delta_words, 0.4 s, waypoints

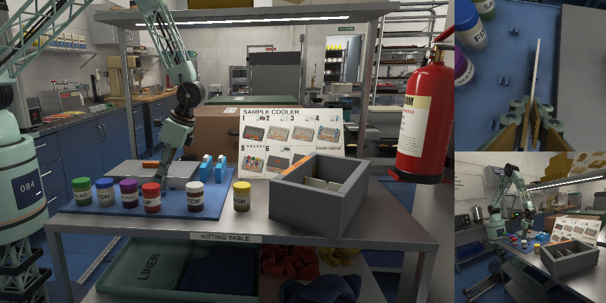R -256 397 1004, -40 91 5, 13 0 99, 3. Base. Camera 1302, 0 28 96, 100 2 0

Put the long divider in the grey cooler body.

R right 3 up 15 near 1 tipaway 0 close 3 B500500500
